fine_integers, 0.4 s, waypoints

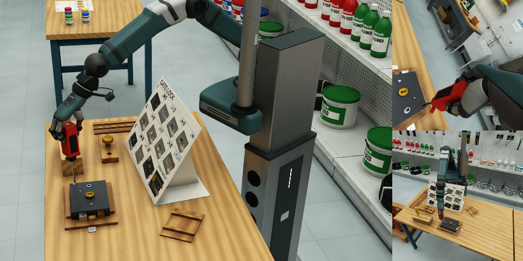R 208 672 233, 13 -4 -99, 5 100 -3, 36, tips 14 20 124, 24 71 125, 6 72 126. Base. Camera -1122 1404 1080, 63 -61 -48, -68 -73 3
20807,67244,23280,702,30110,-559,3624,1413,2007,12403,2382,7060,12537,618,7202,12588,0,0,0

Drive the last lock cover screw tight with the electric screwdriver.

20853,67210,22993,688,30124,-543,2150,1714,4707,11703,2207,5854,12243,539,5772,12074,-6,0,-2
